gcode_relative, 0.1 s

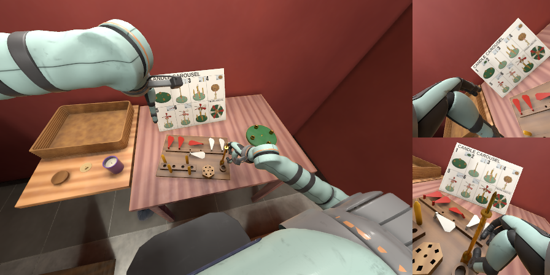R 371 -235 81, 11 41 -91, 97 -26 0, 11, tips 14 23 90, 15 56 91, 5 36 63. L 467 -3 335, 0 0 -100, -100 0 0, 81, tips 13 10 103, 18 -89 104, 3 -90 105. Camera 129 -30 606, 55 -24 -80, -35 -94 4

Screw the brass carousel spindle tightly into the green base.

T1 G91 G1 X0.6 Y2.8 Z-6.5 A0.0 B0.0 C0.0 S10.9
